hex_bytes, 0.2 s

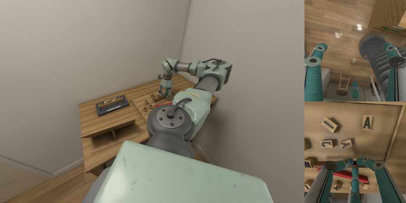R 103 506 614, 0 100 1, 100 0 6, 12, tips 0 -13 145, 11 6 145, -13 8 146. L -429 322 -130, 0 100 0, 27 0 96, 142, tips 0 82 147, 71 -41 147, -71 -41 147. Base. Head -74 43. Camera 1411, 0 68 73, 100 0 0

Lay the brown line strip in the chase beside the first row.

7FC7FC7FB800800800FFF800800800800800800800800800800800800800800800000800800800800800800800800800800800800800800
